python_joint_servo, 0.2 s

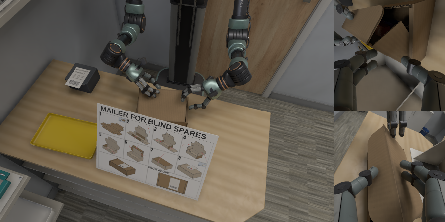R joints 21 -2 88 56 -88 -4, 570 -29 136, 21 85 -49, 92 0 39, 39, tips 0 -28 145, 12 26 146, -12 29 146. L joints 21 8 89 56 -84 -83, 596 115 124, 33 -74 -59, 14 66 -74, 42, tips 0 30 145, 12 -29 147, -12 -29 146. Torso joints 741. Base. Camera 1144 134 905, -52 -10 -84, -22 98 1
right.servo_j([0.358, -0.028, 1.535, 0.983, -1.529, -0.067])
right.gripper.move(0.039)
right.move_thumb(0.000, -0.028, 0.145)
right.move_index(0.012, 0.026, 0.146)
right.move_middle(-0.012, 0.029, 0.146)
left.servo_j([0.363, 0.138, 1.558, 0.971, -1.469, -1.450])
left.gripper.move(0.042)
left.move_thumb(0.000, 0.030, 0.145)
left.move_index(0.012, -0.029, 0.147)
left.move_middle(-0.012, -0.029, 0.146)
torso.move(0.741)
base.move(0.000, 0.000, 0.000)

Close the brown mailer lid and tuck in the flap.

right.servo_j([0.311, -0.037, 1.580, 0.960, -1.472, -0.137])
right.gripper.move(0.021)
right.move_thumb(0.000, -0.024, 0.144)
right.move_index(0.012, 0.023, 0.146)
right.move_middle(-0.012, 0.024, 0.145)
left.servo_j([0.343, 0.141, 1.573, 0.975, -1.448, -1.470])
left.move_thumb(0.000, 0.029, 0.146)
left.move_index(0.012, -0.028, 0.146)
left.move_middle(-0.012, -0.029, 0.147)
